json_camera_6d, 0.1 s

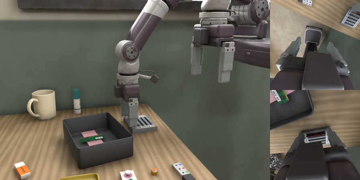R -21 93 830, 1 96 28, -30 -26 92, 81. L 193 -43 638, 0 96 27, -42 -24 88, 94. Camera 350, 0 -96 -27
{"right": {"position": [-0.021, 0.093, 0.830], "rotation": [-0.953, 0.094, -0.289, -0.304, -0.263, 0.916], "gripper": 0.081}, "left": {"position": [0.193, -0.043, 0.638], "rotation": [-0.910, 0.114, -0.399, -0.415, -0.245, 0.876], "gripper": 0.094}}

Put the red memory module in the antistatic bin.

{"right": {"position": [-0.021, 0.093, 0.830], "rotation": [-0.953, 0.094, -0.289, -0.304, -0.263, 0.916], "gripper": 0.067}, "left": {"position": [0.193, -0.043, 0.639], "rotation": [-0.910, 0.113, -0.399, -0.415, -0.245, 0.876], "gripper": 0.094}}
